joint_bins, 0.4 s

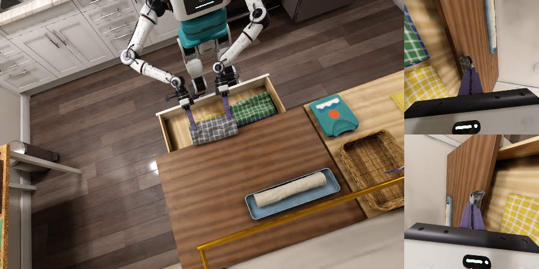R joints 61 51 -76 98 18 -50 -21, 674 -268 893, 84 0 -54, -54 0 -84, 4. L joints 88 -1 -114 72 31 -58 9, 674 -68 893, 83 -10 -55, 54 -7 84, 3. Torso joints 350. Base. Camera 1152 -217 1976, -37 -2 -93, 30 94 -14

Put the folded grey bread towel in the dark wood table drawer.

130 134 125 138 152 117 117 0 128 128 130 136 149 123 118 0 132 128 128 128
